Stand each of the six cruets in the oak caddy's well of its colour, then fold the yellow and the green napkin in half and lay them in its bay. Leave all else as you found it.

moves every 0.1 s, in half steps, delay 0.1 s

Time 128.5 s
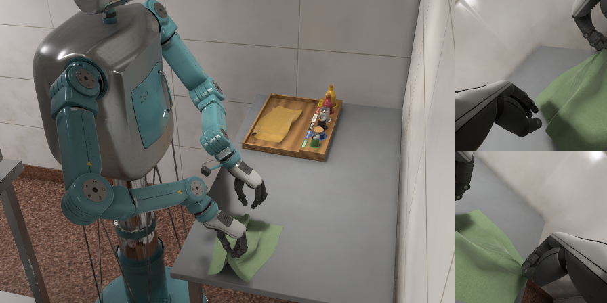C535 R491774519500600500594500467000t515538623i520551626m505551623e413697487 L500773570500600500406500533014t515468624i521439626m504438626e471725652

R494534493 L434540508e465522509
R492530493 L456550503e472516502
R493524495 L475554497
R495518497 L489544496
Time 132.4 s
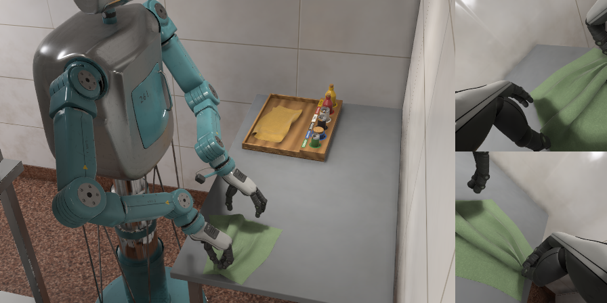C535 R483781520500600500594500467000t515538623i520551626m505551623e409699487 L501776568500600500406500533073t515497624i521409625m504409626e470725650

R499502494 L501526494500506498500
L502538491500506500500
L502542491498506500500e500496492
L501538494e505494493
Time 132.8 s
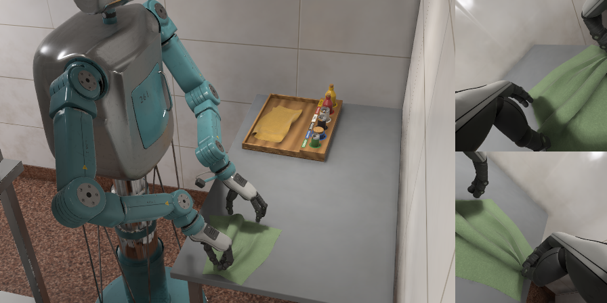C535 R482782519500600500594500467000t515538623i520551626m505551623e408698487 L501782567501600500407500536073t515497624i521409625m504409626e470725648

R500500500 L502526498e507494496
L500514500
Lt501499500
L498510502
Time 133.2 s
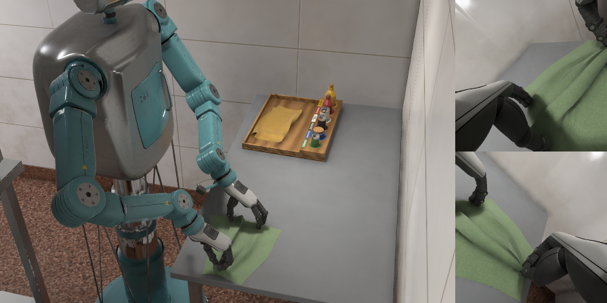C535 R482782519501600500594499467000t515538623i520551626m505551623e408698487 L502786566501600499407501537074t514498624i521409625m504410625e471724648

hold
Lt501498500
Lt501493500i500506500m501506500
Lt501488500i500511500m501511500
L498508502t501486500i500512500m500512500
Lt501498500i500512500m500499500
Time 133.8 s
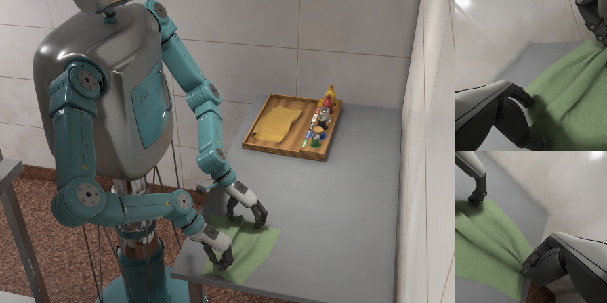C535 R482782519501600500594499467000t515538623i520551626m505551623e408698487 L501786566501600499407501537064t514495624i521418625m504414625e471724648

Li500512500m500496500
Li500512500
L498510502t501494500i500503499m500503500
L497510503502500502500t501483500i500508498m500508500
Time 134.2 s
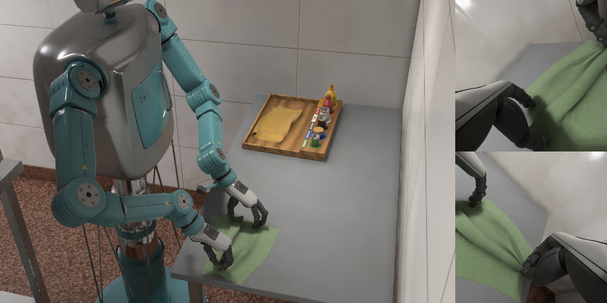C535 R483782519500600500594500467000t515538623i520551626m505551623e408698487 L502786566502600498407502537063t515496624i521424626m504411625e471724648

Lt502472498i499514497m500512499
L499510504t503469496i499516496m500511498
Lt503471495i499512497m500512498
Lt503474495i500510498m500510499
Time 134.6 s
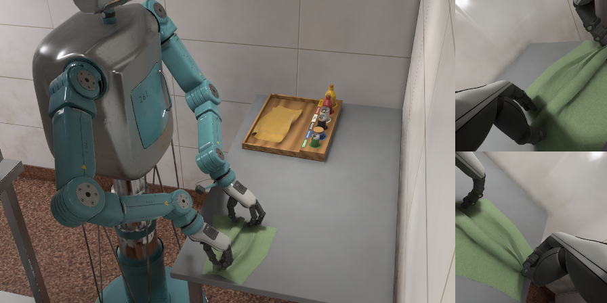C535 R482782519501600500594499467000t515538623i520551626m505551623e408698487 L501786566500600500407500538028t515475623i520440622m504424624e471724648

Lt502481495i500508498m500509499
Lt501489497i500508499m500509500
Lt500492498i500508499m500509500
hold
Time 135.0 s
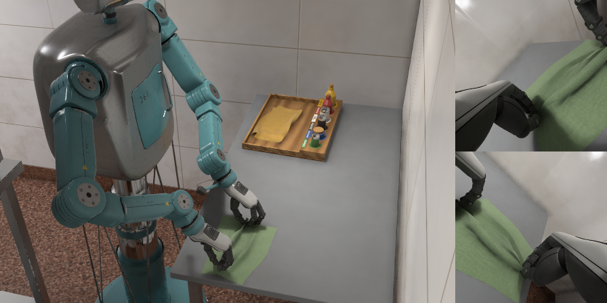C535 R482782519500600500594500467000t515538623i520551626m505551623e408698487 L502786566501600499407502538007t517460620i520446622m504431624e471724648

Lt500490497i500509498m500509499
Li499510497m500510498
L497506505t501488495i499511496m501510498
L497504505t501487495i499512495m501508498
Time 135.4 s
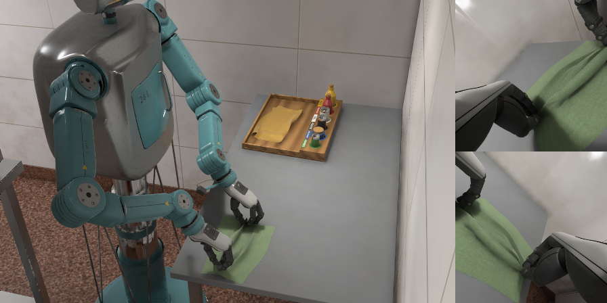C535 R482782519500600500594500467000t515538623i520551626m505551623e408698487 L502786566501600499407501538003t516460621i520447623m504438623e471724648

Lt502486495i500513495
hold
Lt501485495i499514495m500506499
R500498500 L496502501t501485494i498515494m500504499
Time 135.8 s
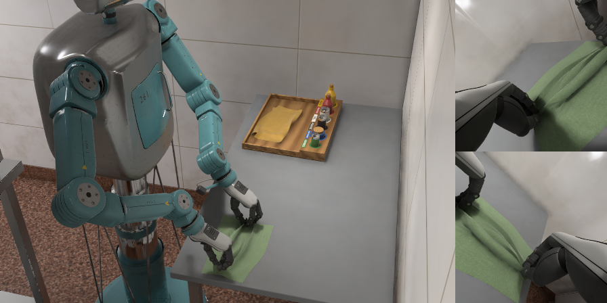C535 R482782519500600500594500467000t515538623i520551626m505551623e408698487 L502786566501600499407501537000t516459621i522447624m505443622e471724648

R500490500 L496494501t501484494m500504500
R500482500 L498484500t502483493i497516493
R500474500 L500470502i495514494m500503500
R500470498 L500458502i494514495m500504499
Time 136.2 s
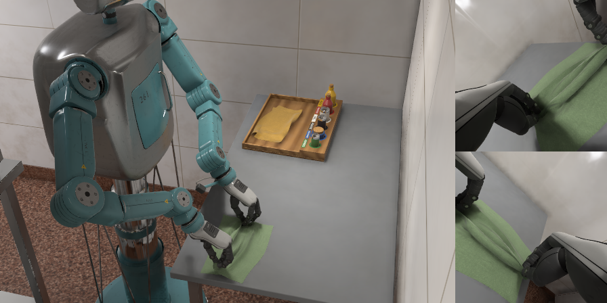C535 R482777519501600500594499467000t516538623i520551626m505551623e408697486 L501782566501600499407501538000t512456621i522450624m505445623e472724649

R500464500 L500448500t504485494i495514494
R500460500 L502442500t506484493i499516493
R502462500 L502448500t506483493i497516493m500505498
R500472500 L500462500i494513494
